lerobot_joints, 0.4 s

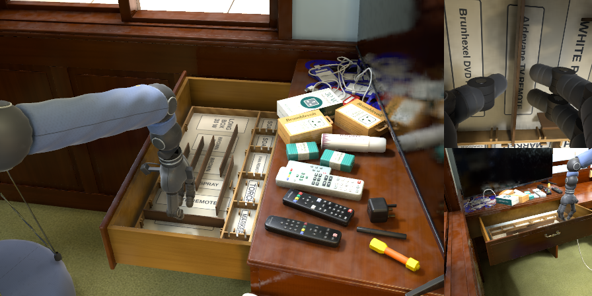R joints 104 47 -121 106 -61 4 76, 746 -297 756, 4 10 -99, 32 94 11, 22, tips 0 -23 177, 15 22 178, -15 22 178. Torso joints 595. Base. Camera 808 -1457 1823, 4 79 -61, 99 -10 -7
{"j1.pos": 103.9, "j2.pos": 47.4, "j3.pos": -121.3, "j4.pos": 106.0, "j5.pos": -61.4, "j6.pos": 4.1, "j7.pos": 75.7, "grip.pos": 15, "thumb_x.pos": 0.0, "thumb_y.pos": -23.4, "thumb_z.pos": 176.9, "index_x.pos": 15.2, "index_y.pos": 21.6, "index_z.pos": 178.1, "middle_x.pos": -15.2, "middle_y.pos": 21.5, "middle_z.pos": 178.2, "t1.pos": 594.7, "forward.pos": 0.0, "left.pos": 0.0, "turn_left.pos": 0.0}

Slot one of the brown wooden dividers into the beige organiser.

{"j1.pos": 102.9, "j2.pos": 46.9, "j3.pos": -122.3, "j4.pos": 105.3, "j5.pos": -59.9, "j6.pos": 3.5, "j7.pos": 75.3, "grip.pos": 15, "thumb_x.pos": 0.0, "thumb_y.pos": -23.3, "thumb_z.pos": 176.9, "index_x.pos": 15.2, "index_y.pos": 21.7, "index_z.pos": 178.5, "middle_x.pos": -15.2, "middle_y.pos": 21.5, "middle_z.pos": 178.5, "t1.pos": 595.1, "forward.pos": 0.0, "left.pos": 0.0, "turn_left.pos": 0.0}
